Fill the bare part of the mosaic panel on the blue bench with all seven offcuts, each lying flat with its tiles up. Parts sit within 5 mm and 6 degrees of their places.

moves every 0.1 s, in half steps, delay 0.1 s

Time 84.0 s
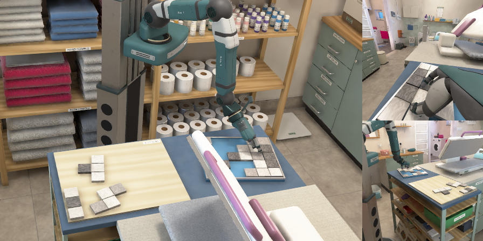C535 R608802645559580510515500401032t515514624i515578625m506545564e553677683

Ri500503500m500500506
Rm500499505
Rt500500501m500499504
hold
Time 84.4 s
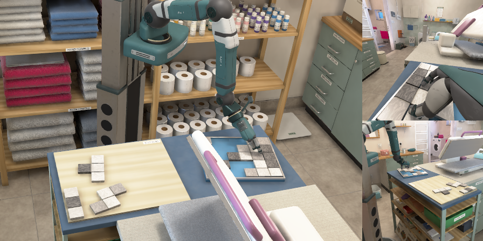C535 R608802645559580509515500401037t515510624i515581625m506545571e553677683

Rt500501501
Rt499502500i500499500
R500496500
R500492500t499493499i500508500
R498488498t500481499i500520500
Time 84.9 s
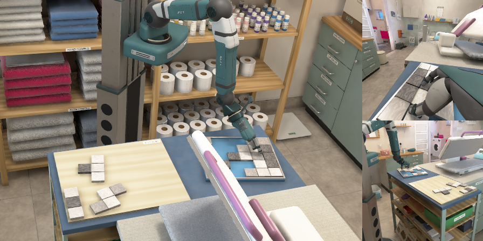C535 R608802645559580510515501401036t515512625i515581625m506544574e553676683

R492484495498500502500t500477498i500521499
R473482482494498506500i500515498
R450480469491498513500
R427476457483496517500i500503499
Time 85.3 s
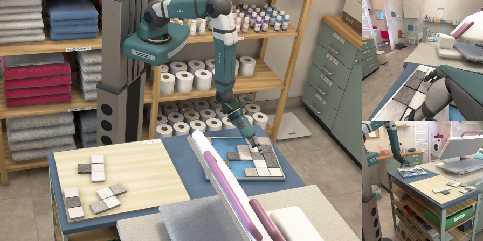C535 R605798643557582508516499401067t515491623i515603625m506544574e551673683

R410470446475492522500
R402470440469492522500
R400472440467494522500
R398476442467496520500
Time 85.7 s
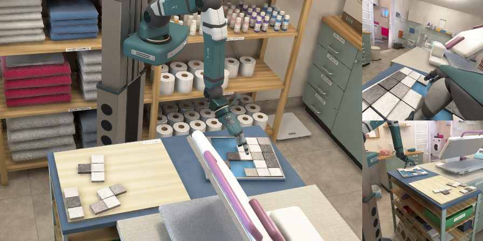C535 R589794634546589498520487403071t515488623i515605624m506544574e540666679

R398478442467500520500
R398482442469502520500
R400486440471504520500
R400490440475508520500
